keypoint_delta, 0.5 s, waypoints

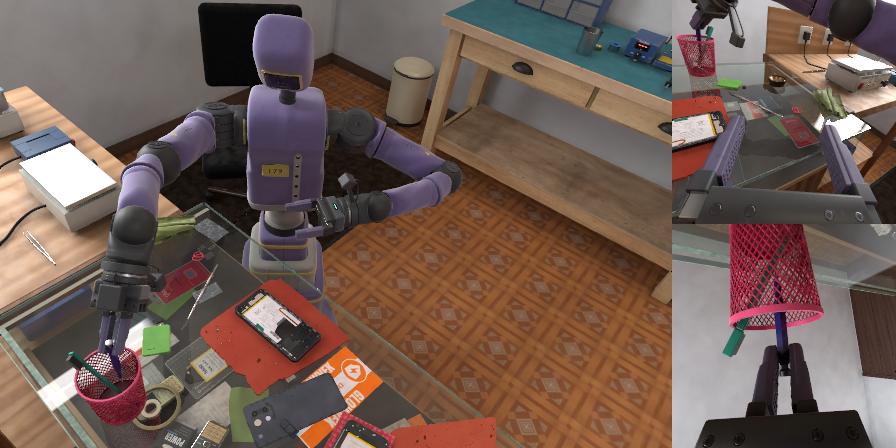R -269 654 387, -8 63 -77, 99 -2 -11, 10. L -17 686 710, -95 0 -32, -32 0 95, 68. Camera 788, 6 69 72, 100 -9 0

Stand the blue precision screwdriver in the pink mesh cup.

R499530492510502501491502503 L500500500501500500500500500
